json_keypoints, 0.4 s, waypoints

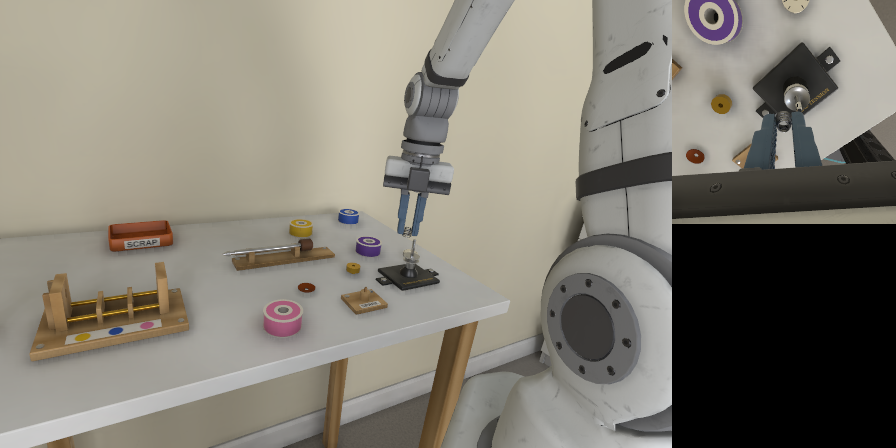R 339 -333 102, 0 1 -100, -93 -36 -1, 14. Base. Camera 150 290 324, 45 -83 -34, -86 -50 9
{"arm": {"points": [338.4, -333.9, 222.1, 354.6, -326.7, 102.2, 322.8, -339.1, 102.0]}, "base": [0.0, 0.0, 0.000]}

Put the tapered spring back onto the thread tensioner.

{"arm": {"points": [327.5, -343.6, 221.0, 340.9, -339.1, 101.0, 313.0, -348.0, 101.1]}}
